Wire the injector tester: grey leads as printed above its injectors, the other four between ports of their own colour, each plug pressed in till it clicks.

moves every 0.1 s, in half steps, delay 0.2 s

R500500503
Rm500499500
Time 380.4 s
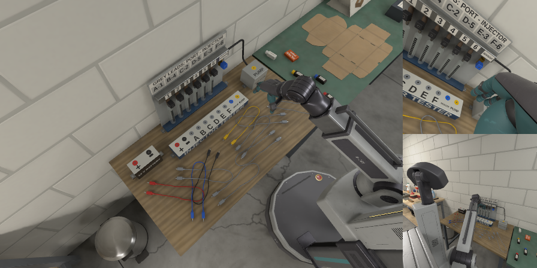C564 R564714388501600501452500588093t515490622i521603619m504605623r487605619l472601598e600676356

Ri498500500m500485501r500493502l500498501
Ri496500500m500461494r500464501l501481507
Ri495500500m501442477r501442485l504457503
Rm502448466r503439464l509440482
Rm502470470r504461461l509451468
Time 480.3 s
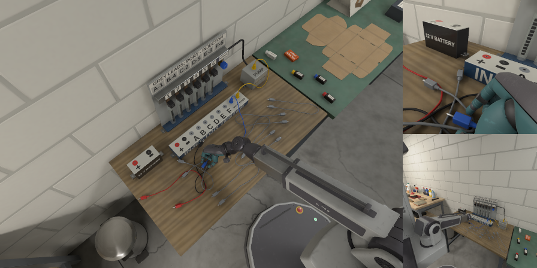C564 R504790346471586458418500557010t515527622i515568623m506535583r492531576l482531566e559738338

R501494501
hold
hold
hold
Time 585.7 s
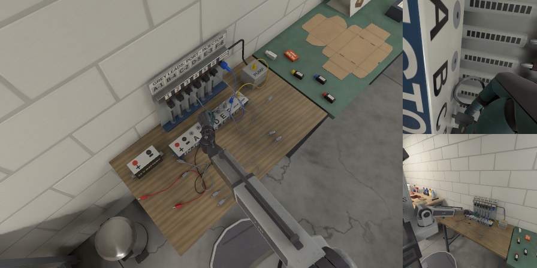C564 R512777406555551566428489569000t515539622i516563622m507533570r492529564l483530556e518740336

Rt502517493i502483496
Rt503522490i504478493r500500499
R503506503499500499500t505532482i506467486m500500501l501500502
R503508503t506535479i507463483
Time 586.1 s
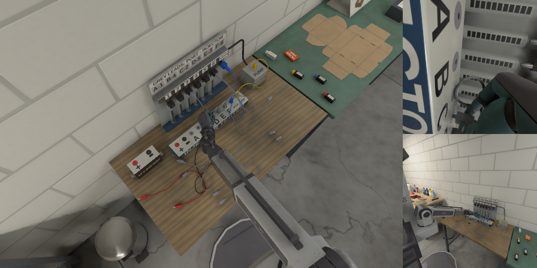C564 R512777406555551566428489569000t515540622i516563622m507533570r492529564l483530556e518740336

R504512501500500497500l501501501
R504514501499500496500m500500499
R504516501
R504518501
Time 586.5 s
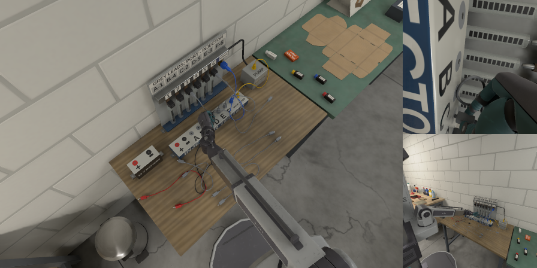C564 R512778406555550566428489568000t514541622i516563622m507533571r492529564l483531557e518741336

R504516501
R504514501
R506514503
hold
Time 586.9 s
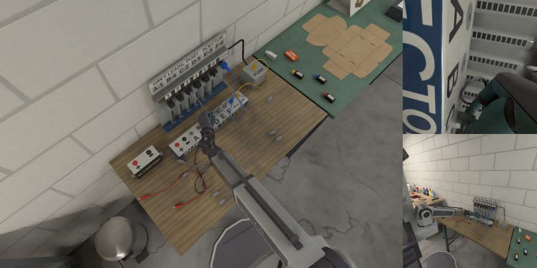C564 R512779406556550566428490568000t513542621i515564622m507533570r492529564l483531557e518742336

hold
R501504501t508531481
R497498503t506521488i505470490m499500503r500500502l501500503
R493498501t503501498i501489498m499501510r499501507l500500504
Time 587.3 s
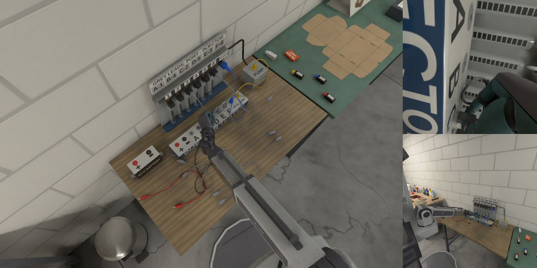C564 R512779406556550566428490568000t512543621i515565623m507533570r492529564l483531557e518743336

R490498499t501486500i499504500m499502510r499500509l500500510
R484498490t502486501i499507501m500501507r499502510l499501511
R479494482t501486501i499508501m500503508
R477480475t501494500i500504500m500501506r500501503l499501505
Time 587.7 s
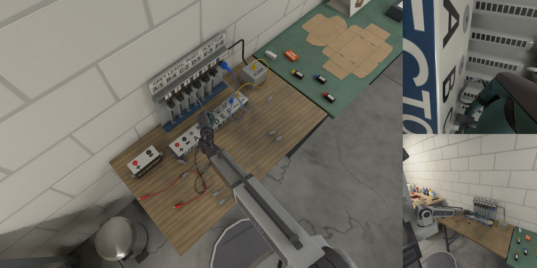C564 R511778406556551566428491569000t514534621i515564622m506534579r491529572l483531563e517742336

R476464467t500499500i500501500r500501501
R475446455m500501502l500501502
R480430446
R494424443
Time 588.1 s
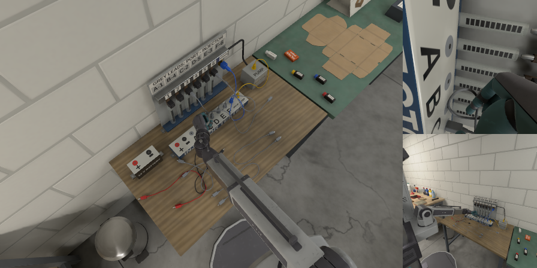C564 R505773399556550566428491569012t515525622i515569623m506536586r491531578l482532570e513738331

R509424446
R518436456
R521452467
R513474484
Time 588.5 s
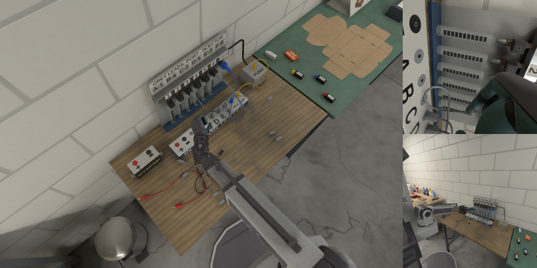C564 R505757387556551566428491568012t515526622i515570623m507536586r491532578l482532570e513724319

R506492497
hold
R500500503
hold
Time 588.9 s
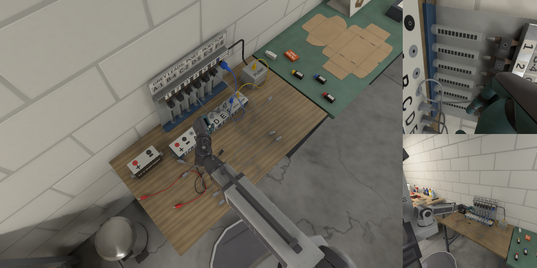C564 R507752384556550566428491569012t515526622i515570623m507536587r491532578l482532570e516718315

hold
B501496500
B503485500
B506470500
B508456500
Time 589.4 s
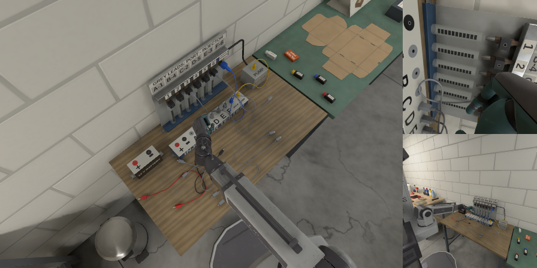C564 R507752384556550566428491569012t515526622i515570623m507536586r491532578l482532570e516718315

B510448500
B511445500
B511448500
B509456500
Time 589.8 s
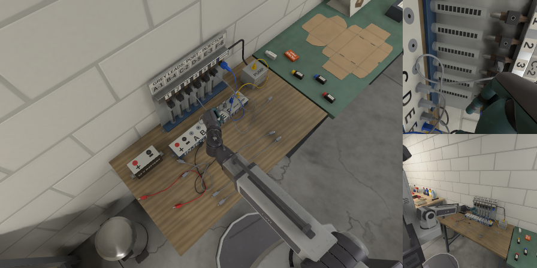C564 R518752393556550566428491569012t515526622i515570623m507536586r491532578l482532570e529718326

B506469500
B503484500
hold
hold
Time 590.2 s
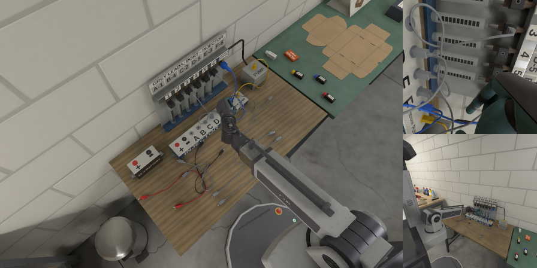C564 R534752407556551566428491569012t515526622i515570623m507536587r491532578l482532570e543718338

hold
hold
R516500496501502501500
R531498486504506504500
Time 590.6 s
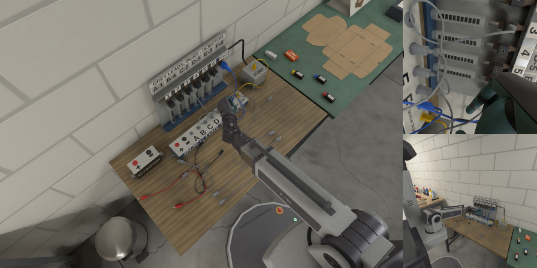C564 R535752408556550566428491569012t515526622i515570623m507536587r491532578l482532570e544718339

R544500479510516513500
R552504476517526523500
R562508475524534530500
R571510475527540533500
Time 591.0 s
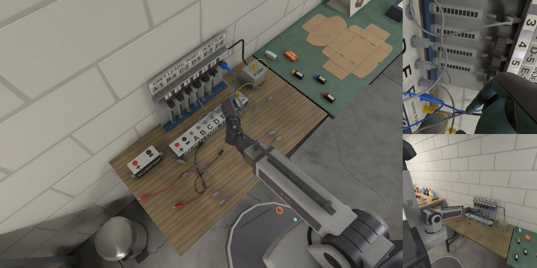C564 R541752405557551565432485572012t515526622i515570623m507536587r491532578l482532570e548719335

R572512479528544534500
R569514482530546535500
R566514484530546535500
R564514490530546535500
